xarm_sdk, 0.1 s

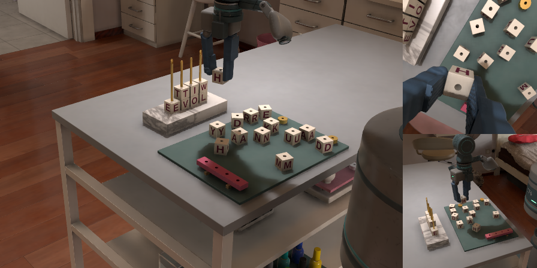R 562 45 183, -1 -1 -100, -93 -37 1, 29. Base. Camera -387 827 679, 70 -53 -47, -59 -81 2
arm.set_servo_cartesian([561.5, 44.9, 183.0, 179.5, -0.2, -68.2])
arm.set_gripper_position(277)
base.move(0.0, 0.0, 0.0)

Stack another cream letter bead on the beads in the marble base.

arm.set_servo_cartesian([612.6, 60.1, 198.3, 180.4, -0.2, -73.0])
arm.set_gripper_position(240)
base.move(-0.1, 0.0, 0.0)
